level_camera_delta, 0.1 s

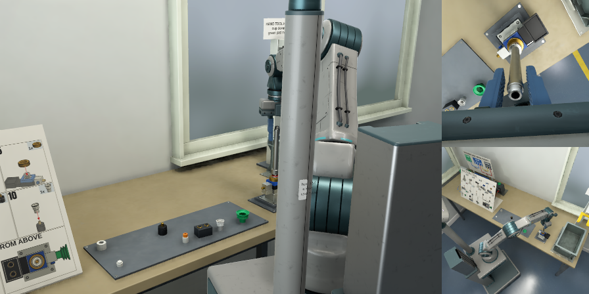R 179 390 1408, 0 100 0, 100 0 10, 27. Base. Camera 610, 0 29 96, 100 -1 0

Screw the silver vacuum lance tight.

R500500500500499500500 B500500500
